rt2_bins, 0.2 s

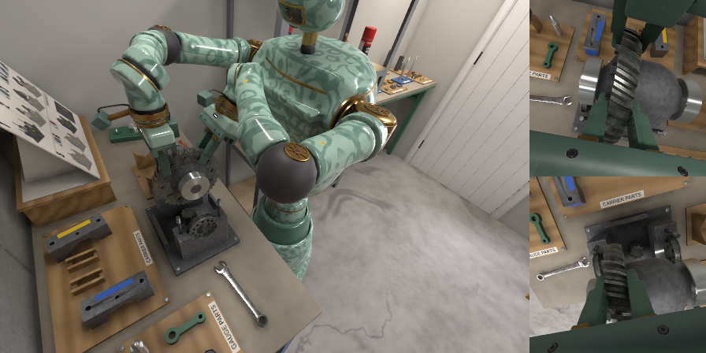R 491 36 1103, -1 3 -100, 0 -100 -3, 23. L 402 36 1103, 60 2 -80, 0 -100 -3, 23. Base. Camera 582 497 1501, -48 -55 -68, -81 57 11

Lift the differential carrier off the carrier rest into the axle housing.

0 128 130 107 127 126 129 255 128 129 106 128 126 130 255 128 128 128
